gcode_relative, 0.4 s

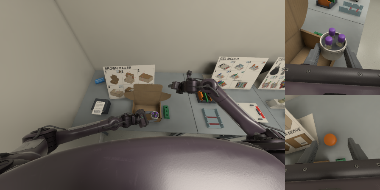R 528 -280 215, 58 7 -81, -20 -96 -22, 68. L 347 -104 131, 22 -88 -42, -97 -24 0, 52. Base. Camera 121 -7 791, 53 -4 -85, -8 -100 0

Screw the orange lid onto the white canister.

T1 G91 G1 X41.6 Y16.3 Z-78.0 A0.1 B20.5 C-11.9 S77.7
T2 G91 G1 X-1.1 Y0.3 Z-2.1 A0.0 B0.0 C0.0 S42.2
